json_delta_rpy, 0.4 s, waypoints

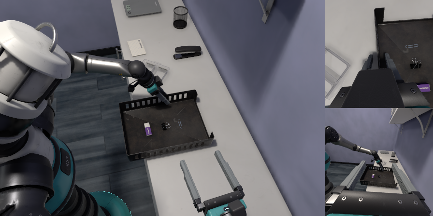R 409 -93 367, -7 99 -9, 100 7 -5, 80. L 437 363 41, 49 -5 -87, -2 -100 4, 36. Camera 256 -328 946, 14 57 -81, 97 -24 0

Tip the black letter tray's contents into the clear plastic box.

{"right": {"position": {"x": -0.1, "y": 0.0, "z": 0.1}}, "left": {"position": {"x": 0.4, "y": -0.8, "z": -13.6}, "rotation": {"roll": 0.0, "pitch": -0.1, "yaw": 0.0}}}
